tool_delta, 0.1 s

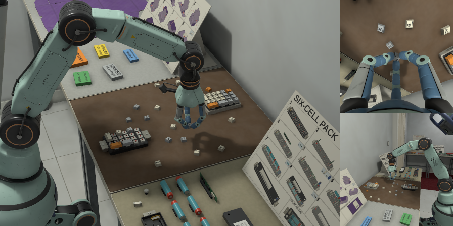R 71 1136 1438, 1 100 -1, 78 -1 63, 13, tips 0 -14 146, 14 7 147, -13 7 147. Base. Camera 1199, 0 61 80, 100 -1 0

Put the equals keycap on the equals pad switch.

R526461499500500459487t500504498i492497497m507496496 B500500500
